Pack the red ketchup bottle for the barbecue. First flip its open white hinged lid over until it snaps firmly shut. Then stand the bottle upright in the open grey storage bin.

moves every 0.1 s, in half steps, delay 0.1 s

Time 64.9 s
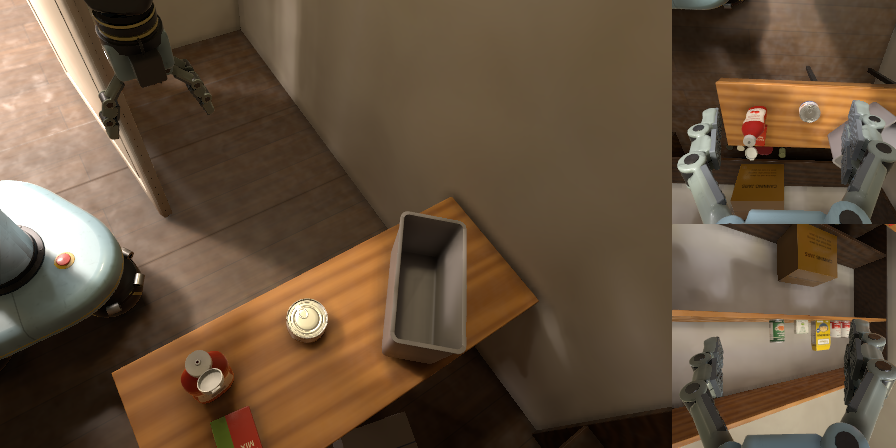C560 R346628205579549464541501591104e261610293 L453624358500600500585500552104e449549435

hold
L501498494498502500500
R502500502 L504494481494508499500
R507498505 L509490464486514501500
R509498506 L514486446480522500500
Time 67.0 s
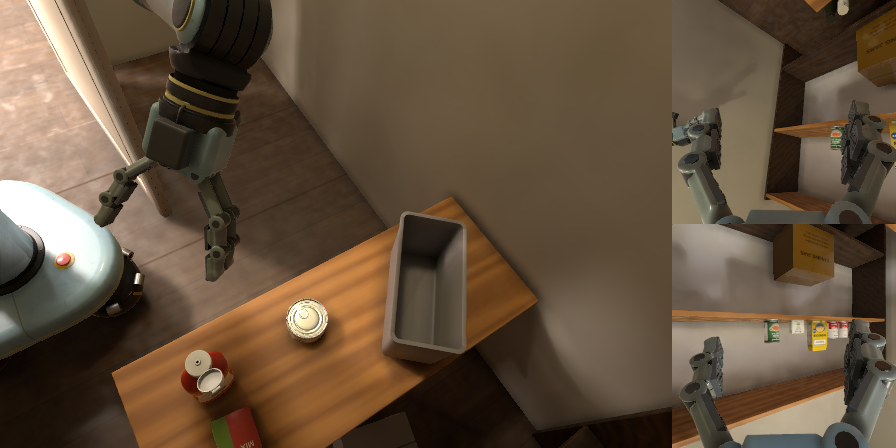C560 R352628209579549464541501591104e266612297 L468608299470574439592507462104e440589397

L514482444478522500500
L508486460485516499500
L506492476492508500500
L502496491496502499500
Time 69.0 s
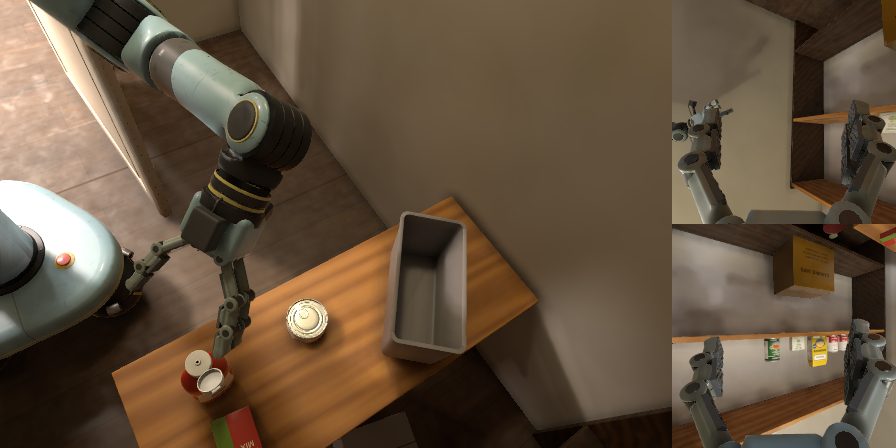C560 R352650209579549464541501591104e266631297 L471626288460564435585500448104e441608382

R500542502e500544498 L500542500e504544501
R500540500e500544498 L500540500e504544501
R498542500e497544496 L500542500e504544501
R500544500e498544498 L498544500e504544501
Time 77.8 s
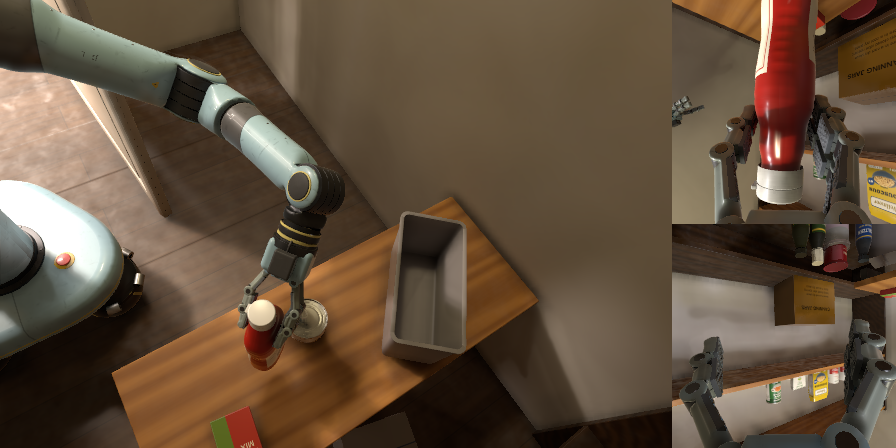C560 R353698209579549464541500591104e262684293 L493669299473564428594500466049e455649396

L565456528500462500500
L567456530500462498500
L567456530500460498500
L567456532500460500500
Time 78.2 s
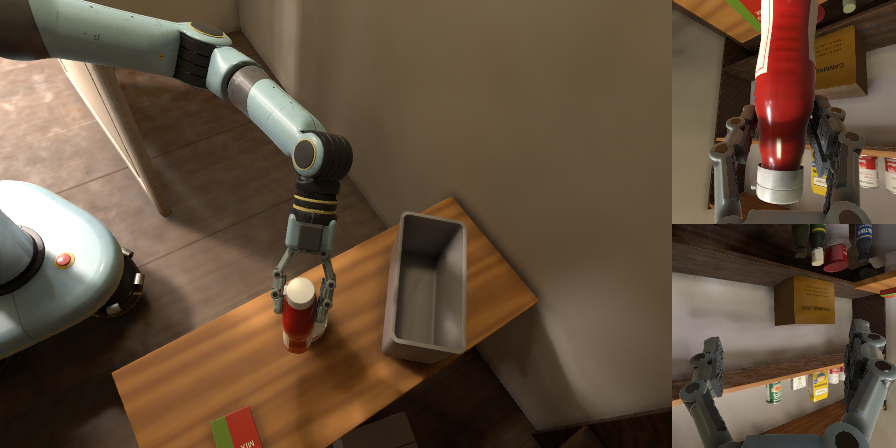C560 R353698209579549464541500591104e262684293 L507661305494564424600500493049e458638407

L567456532500460500500
L567462532502460500500
L567466532502460498500
L570472533500460498500
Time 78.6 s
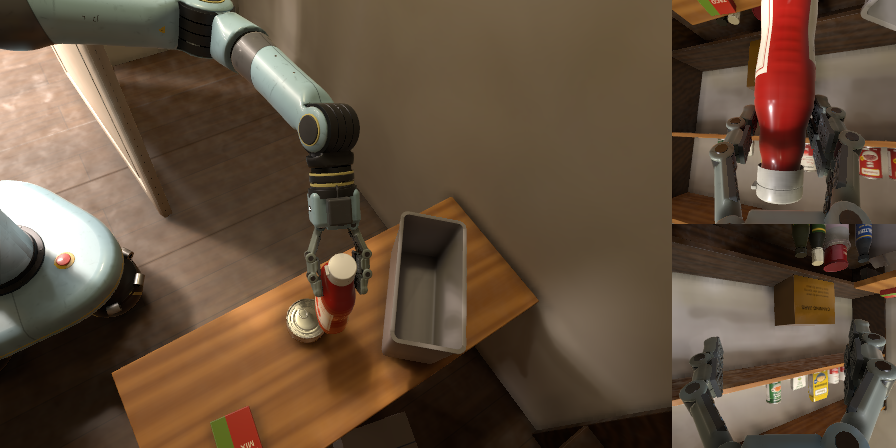C560 R353698209579549464541500591104e262684293 L520654311516565426598501521049e460627413

L572478535500460498500
L572484535500460500500
L572488535500460500500
L572496535500460500500
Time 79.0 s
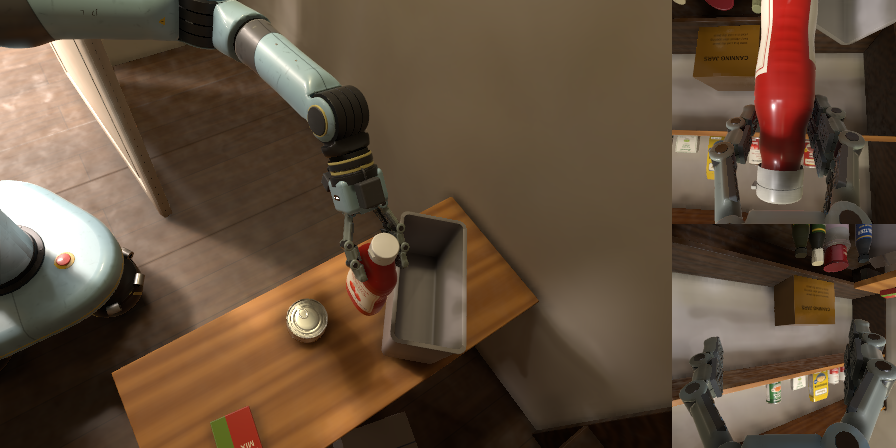C560 R353698209579549464541500591104e262684293 L535650318536565433588500548049e460623414

L572502535500460500500
L572508533500460500500
L570512535500460498500
L570514535502460498500
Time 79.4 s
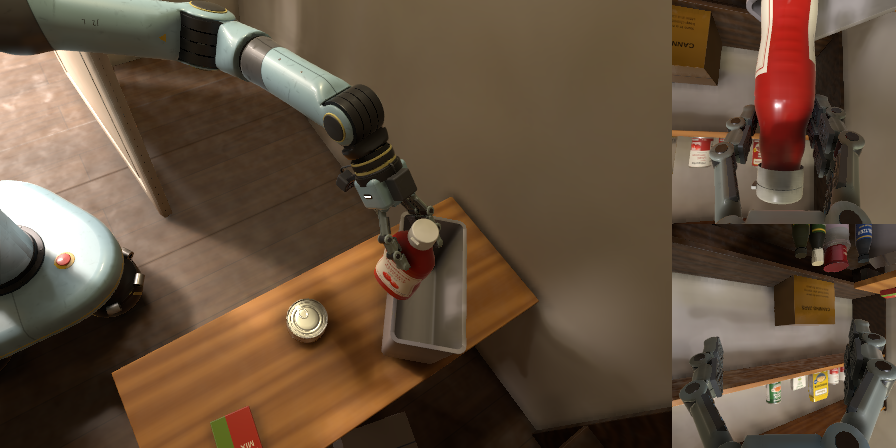C560 R353698209579550464541500591104e262684293 L550651325553565446571501570049e461629409

L570514535502460500500
L567512532500460500500
L559510529500464500500
L543506522502474498500
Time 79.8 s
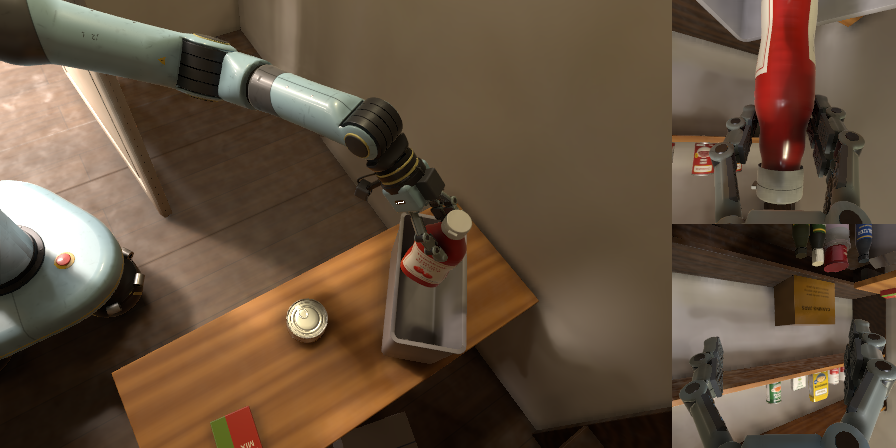C560 R353698209579550464541500591104e262684293 L565655333566565462549500587049e462636397

L527504513502484498500
L511500506500492500500
hold
hold
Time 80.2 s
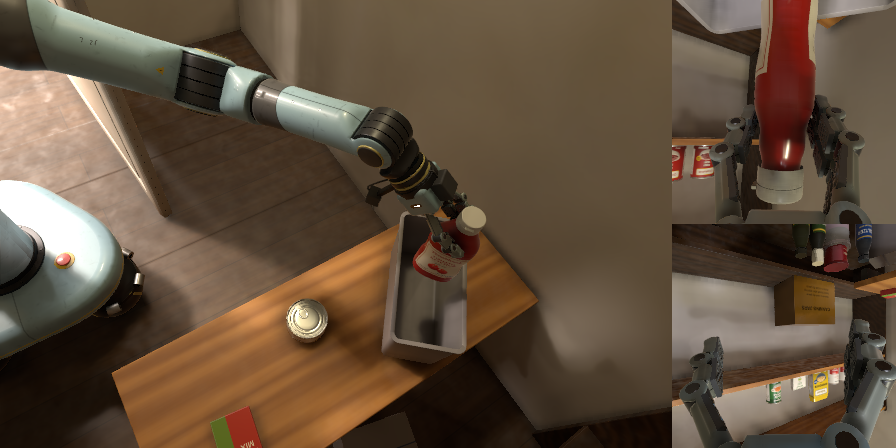C560 R353698209579550464541500591104e262684293 L571656335570565470540500592049e462637390

hold
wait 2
L498492500
L498492502
hold
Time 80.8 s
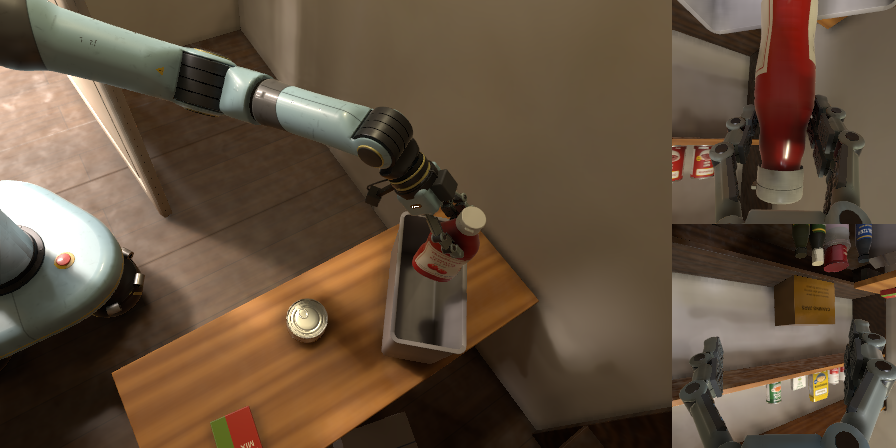C560 R353698209579549464541500591104e262684293 L571656335570565470540500592049e463637390

hold
hold
L497510494
L498528490
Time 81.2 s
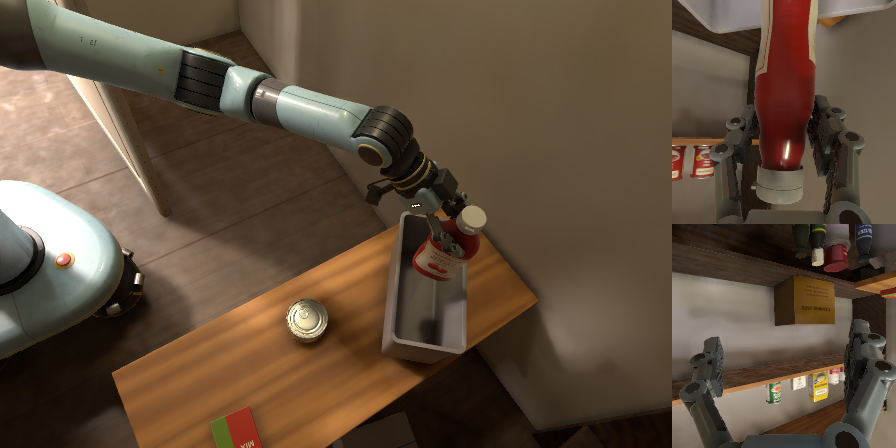C560 R353698209579549464541500591104e262684293 L571656335570565470540500592049e463637390

L498556492
L497574496
L496588499
L496592501
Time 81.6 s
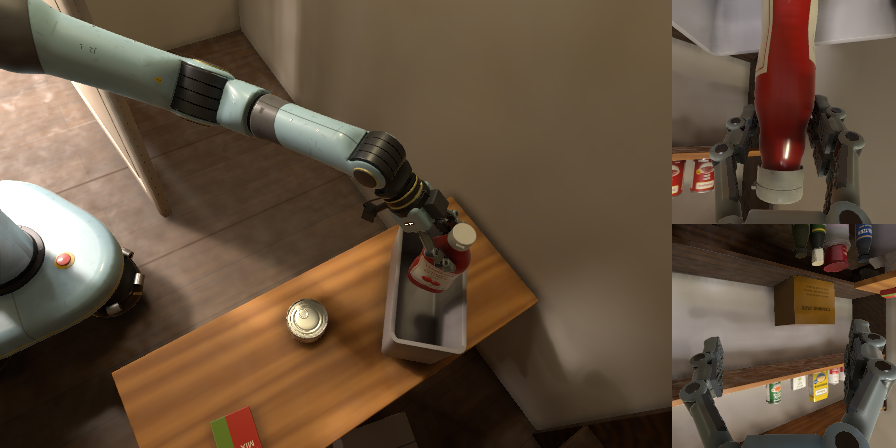C560 R353698209579550464541500591104e262684293 L571669334570565470540500592049e461641388

L496594501
L494592501
L496582501
L496566501
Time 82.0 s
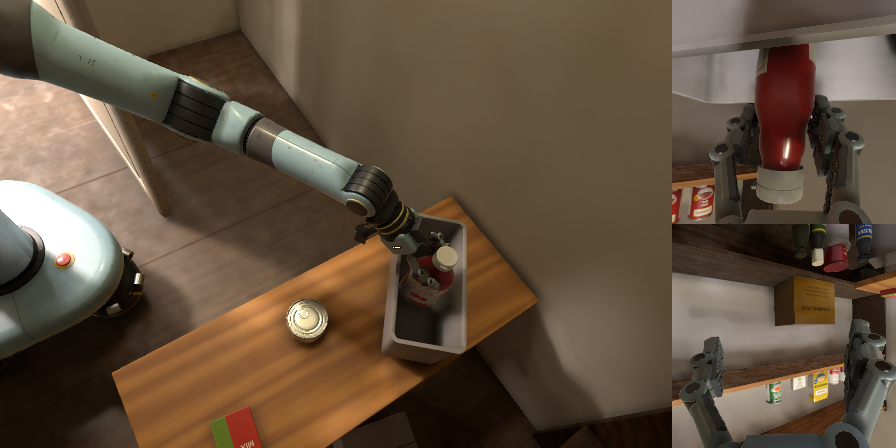C560 R353698209579550464541500591104e262684293 L571689334570564469540500592049e458647384

L496544501
L496526501
L498508500
L498506500502500500500
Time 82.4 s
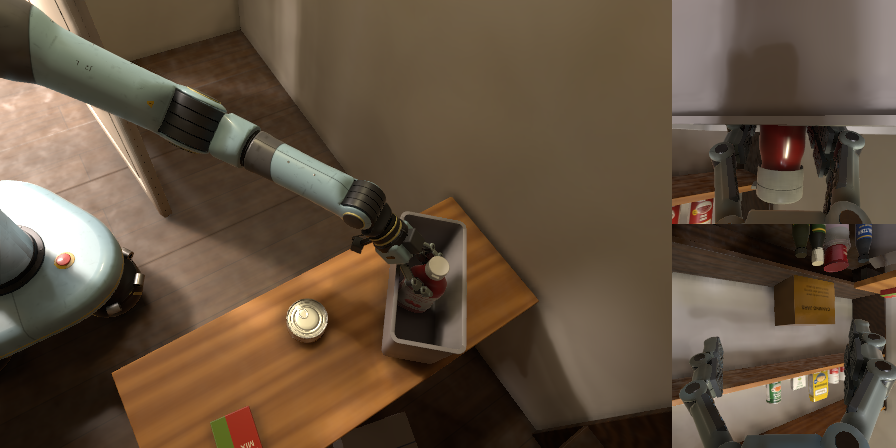C560 R353697209579549464541500591104e262684293 L571697334570564470539500592049e457649380

hold
hold
L500508502500500502516
hold
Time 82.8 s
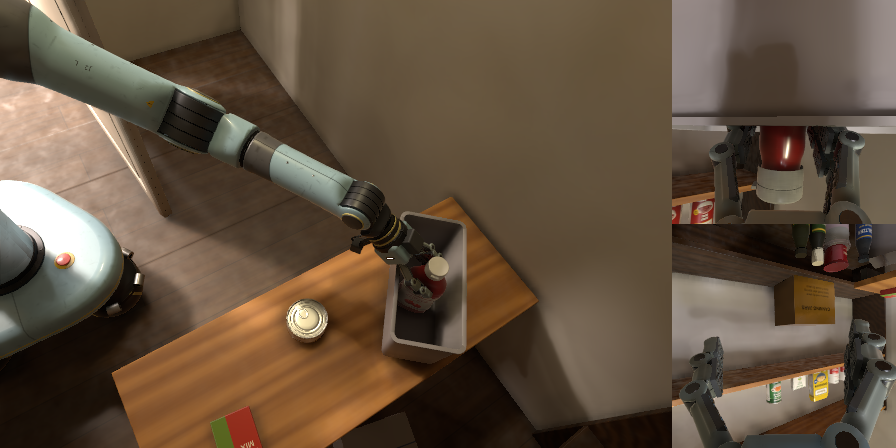C560 R352698209579549464541500591104e262684293 L570697334571564470540500592049e457649380

hold
hold
L498496500
L494484503
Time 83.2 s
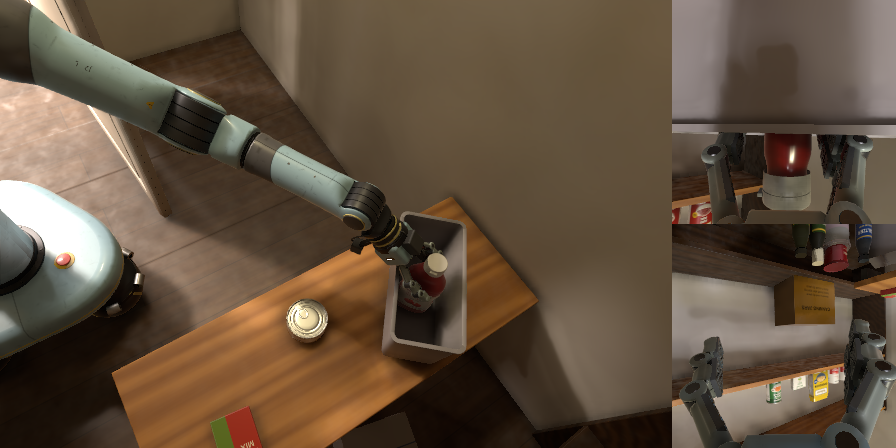C560 R353698209579549464541500591104e262684293 L571698334570565470540500592066e457649379

L491466508
L484442511
L474426515500498500538
L461414522
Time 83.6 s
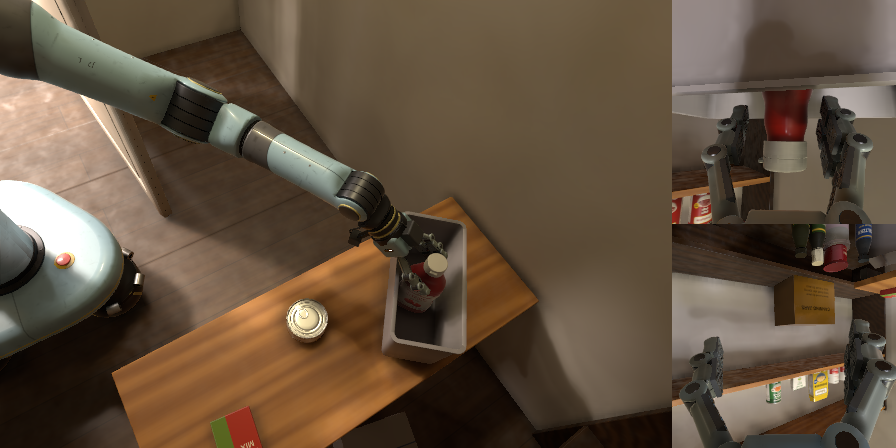C560 R353698209579549464541500591104e262684293 L568690335570565470539500592066e456649386

L450414526498500500500
L445420529
L445428529
L454442523500500500500
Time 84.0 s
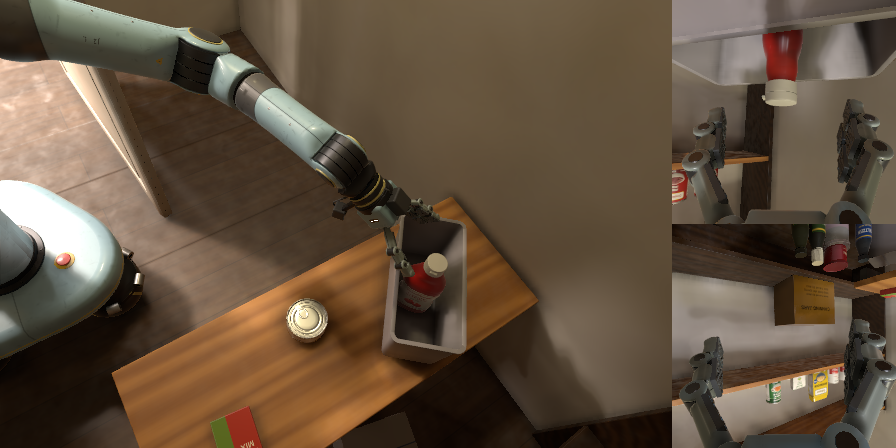C560 R353698209579549465541500591104e262684293 L557674340571564471539500592103e457641407

L466460515
L483480505
hold
hold
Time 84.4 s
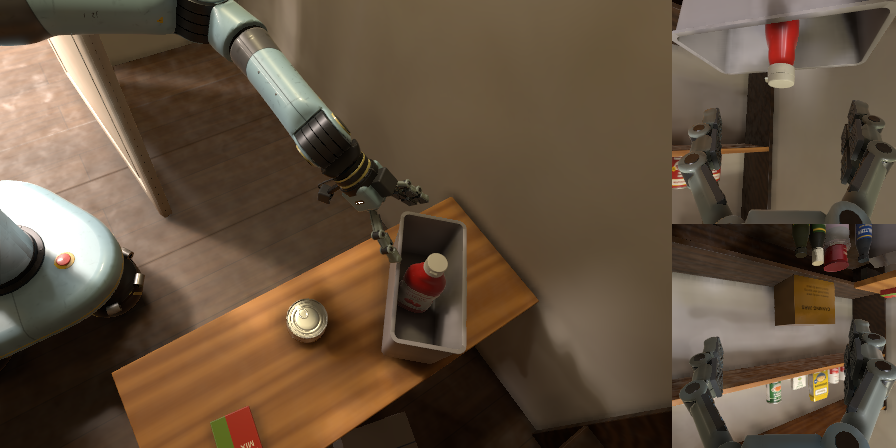C560 R352698209579549464541500591104e262684293 L551667342571564471539499592104e458623418

hold
L498498500
hold
hold
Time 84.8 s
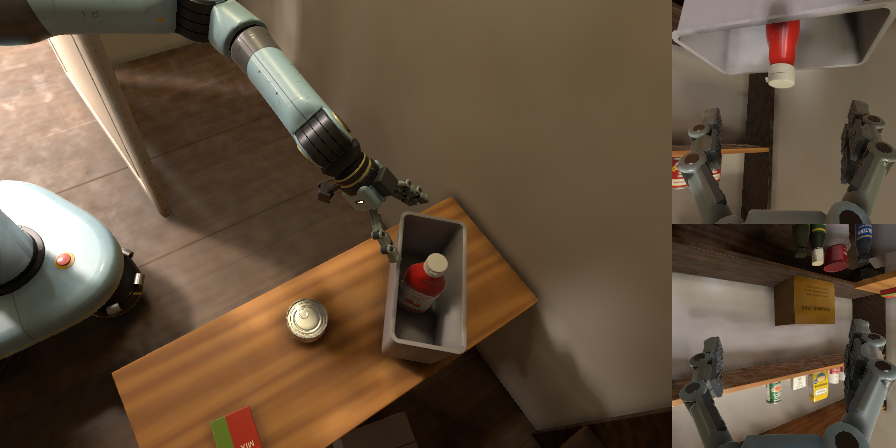C560 R353698209579549464541500591104e262684293 L551667342571564471539500592104e458622418

L500500502
hold
hold
hold
hold
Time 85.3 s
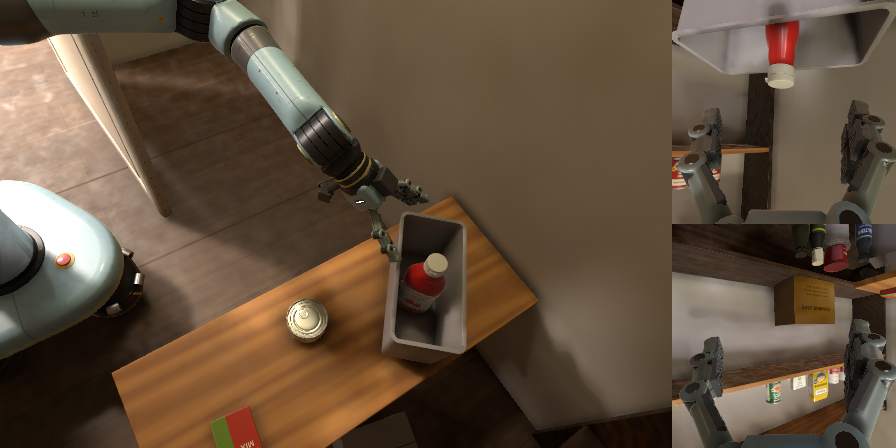C560 R353698209579549464541500591104e262684293 L551667342570564470539500592104e458622419

hold
hold
hold
hold
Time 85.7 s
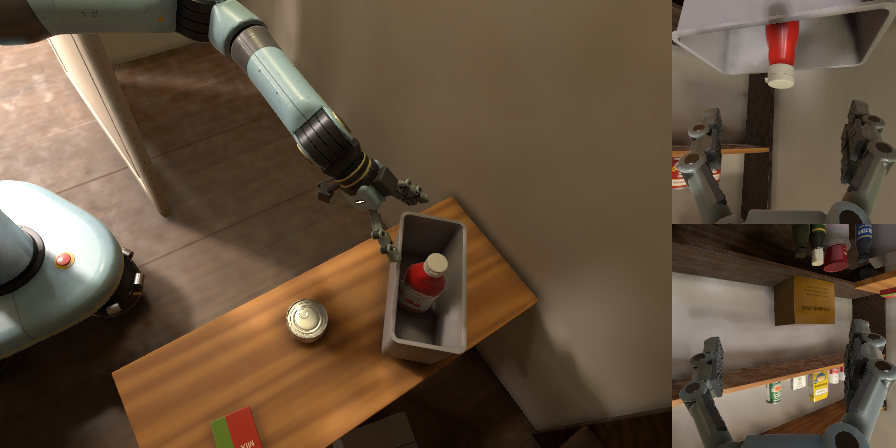C560 R353698209579549464541500591104e262684293 L551667342570565471539500592104e458622419

hold
hold
hold
hold
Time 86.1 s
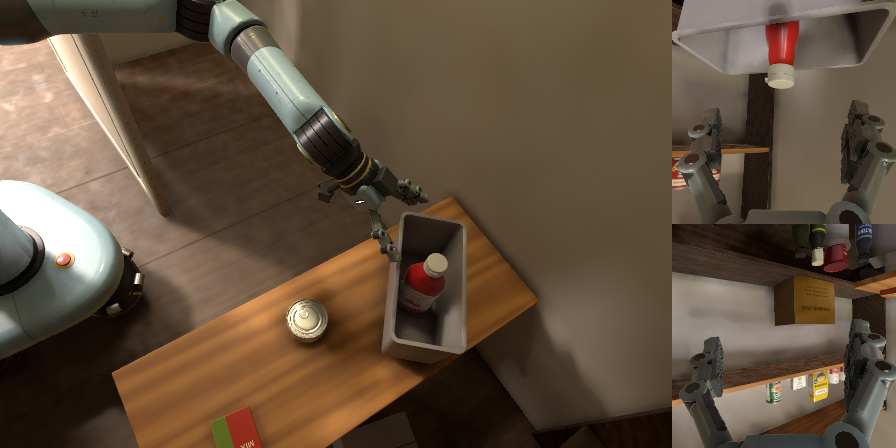C560 R353698209579549464541500591104e262684293 L551667342570565471539500592104e458622419

done
